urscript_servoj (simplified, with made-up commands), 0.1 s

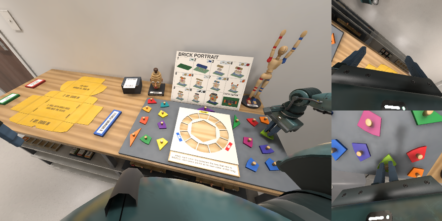R joints 49 94 -74 92 -88 65 -88, 323 -573 54, 1 0 -100, 100 -8 1, 11. L joints 114 80 -103 114 -82 98 -146, 375 383 242, 0 0 -100, 0 100 0, 110. Torso joints 405. Base. Camera 108 -20 536, 69 -17 -71, -24 -97 0
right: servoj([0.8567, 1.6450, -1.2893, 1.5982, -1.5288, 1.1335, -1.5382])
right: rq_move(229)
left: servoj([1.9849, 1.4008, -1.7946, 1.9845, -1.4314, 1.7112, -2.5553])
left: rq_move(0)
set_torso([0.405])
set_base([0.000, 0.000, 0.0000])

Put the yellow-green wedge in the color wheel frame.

right: servoj([0.8888, 1.5704, -1.2198, 1.6783, -1.6096, 1.2364, -1.0347])
right: rq_move(255)
